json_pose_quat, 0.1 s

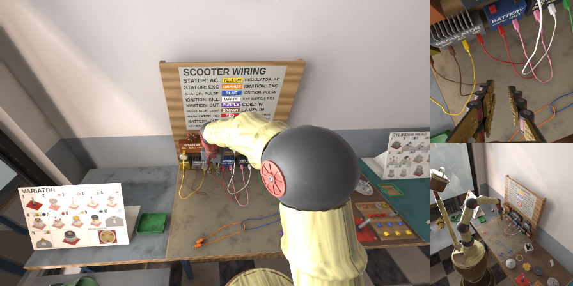R 574 24 226, 15 -10 -98, -53 -85 0, 23. Base. Camera 59 169 863, 73 -21 -65, -27 -96 0
{"arm": {"position": [0.574, 0.024, 0.226], "rotation": [0.026, 0.956, -0.277, 0.088], "gripper": 0.023}, "base": [0.000, 0.000, 0.000]}

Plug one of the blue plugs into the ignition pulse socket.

{"arm": {"position": [0.537, -0.019, 0.210], "rotation": [0.032, 0.940, -0.331, 0.081]}}
